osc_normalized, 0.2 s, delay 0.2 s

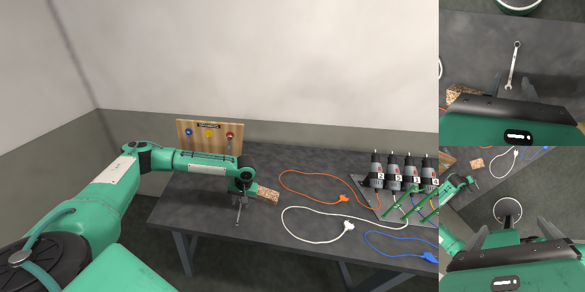R 396 -153 656, 0 0 -100, 0 -100 0, 110. L 556 175 52, 0 1 -100, -23 97 1, 46. Base. Head 29 35. Camera 132 43 660, 71 40 -58, 48 -87 0

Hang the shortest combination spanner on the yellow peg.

[0.000, 0.000, 0.000, 0.000, 0.000, 0.000, -1.00, -0.007, -0.001, -0.088, 0.000, 0.000, 0.000, 0.16, 0.000, 0.000, 0.000, 0.000, 0.000]
